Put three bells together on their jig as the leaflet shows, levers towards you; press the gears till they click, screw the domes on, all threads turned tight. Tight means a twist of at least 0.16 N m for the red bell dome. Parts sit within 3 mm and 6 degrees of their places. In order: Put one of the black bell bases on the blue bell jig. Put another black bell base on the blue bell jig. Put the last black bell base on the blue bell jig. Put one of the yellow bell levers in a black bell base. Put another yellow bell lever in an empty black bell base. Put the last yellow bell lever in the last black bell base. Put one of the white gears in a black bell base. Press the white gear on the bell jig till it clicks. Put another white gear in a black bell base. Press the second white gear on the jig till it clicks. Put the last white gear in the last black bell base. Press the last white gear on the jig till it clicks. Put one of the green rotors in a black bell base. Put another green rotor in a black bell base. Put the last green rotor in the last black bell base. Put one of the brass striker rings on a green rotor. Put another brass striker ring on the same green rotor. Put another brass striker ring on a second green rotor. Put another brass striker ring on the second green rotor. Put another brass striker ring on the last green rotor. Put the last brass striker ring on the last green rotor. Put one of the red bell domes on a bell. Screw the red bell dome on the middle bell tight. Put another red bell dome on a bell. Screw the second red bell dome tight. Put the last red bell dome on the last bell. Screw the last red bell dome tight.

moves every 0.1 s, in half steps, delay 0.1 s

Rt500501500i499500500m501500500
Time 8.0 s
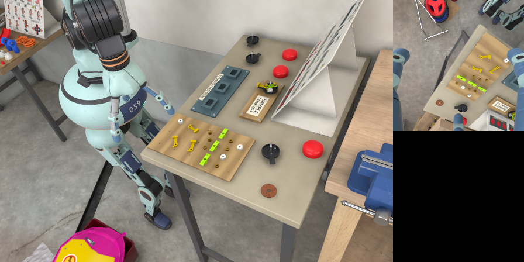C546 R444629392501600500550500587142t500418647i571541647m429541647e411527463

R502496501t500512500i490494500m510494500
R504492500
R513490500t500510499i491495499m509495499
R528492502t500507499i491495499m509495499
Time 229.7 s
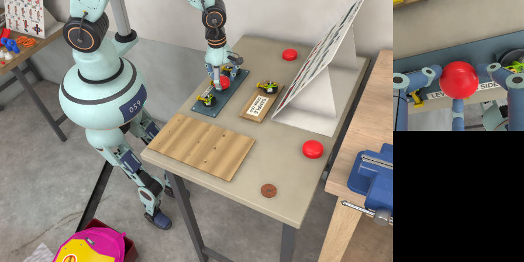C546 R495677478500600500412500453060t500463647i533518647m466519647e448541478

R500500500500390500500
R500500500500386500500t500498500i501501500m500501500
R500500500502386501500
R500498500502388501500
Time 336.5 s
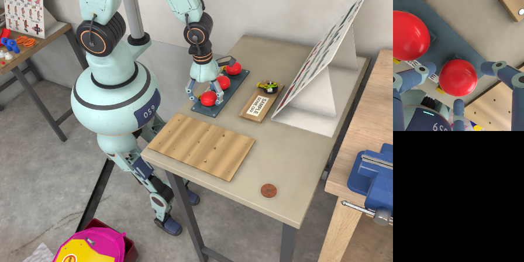C546 R483675458499600502466501406072t500456646i538521646m462522646e449533464

R500476500
R500472500
R502466501
R500450500
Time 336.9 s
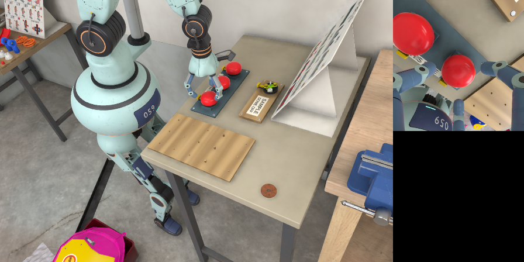C546 R483668458499600502466501406072t500456646i538521646m462522646e443530466

R500434500
R500430500499500502500
R500438500
R500456500
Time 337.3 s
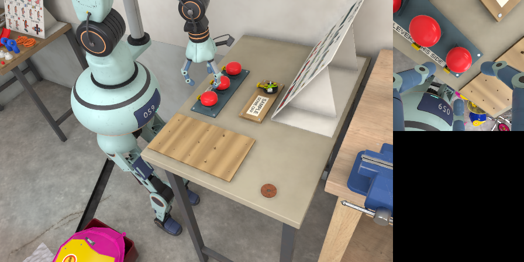C546 R483655458499600501466501406072t500456646i538521646m462522646e429525469

R500476500500500500500
R501490498
hold
R500500500
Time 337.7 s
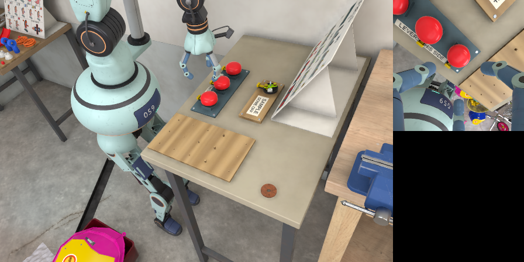C546 R483651458499600501466501406072t500456646i538521646m462522646e426524470

hold
hold
hold
hold
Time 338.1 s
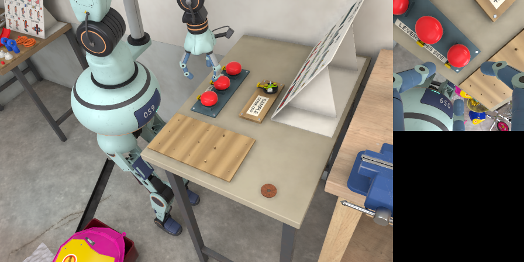C546 R483651458499600501466501406072t500456646i538521646m462522646e426524470

hold
hold
hold
hold
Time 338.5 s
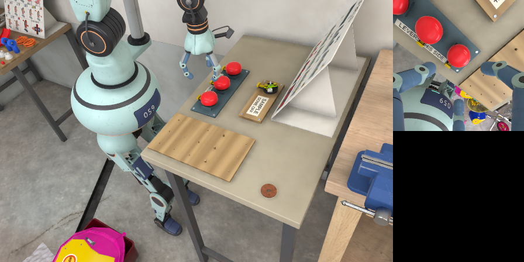C546 R483651458499600501466501406072t500456646i538521646m462522646e426524470

done
